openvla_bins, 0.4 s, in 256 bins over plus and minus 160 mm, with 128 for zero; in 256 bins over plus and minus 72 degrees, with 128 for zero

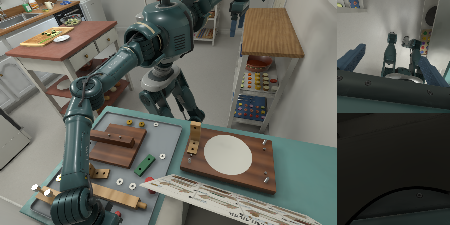R -168 335 488, 12 70 70, -95 -13 29, 33. L 326 -401 819, 10 70 70, -55 63 -55, 110. Base. Camera 613, -10 -70 -70

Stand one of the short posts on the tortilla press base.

128 128 128 128 127 129 1 128 128 128 128 128 128 255 128 128 128
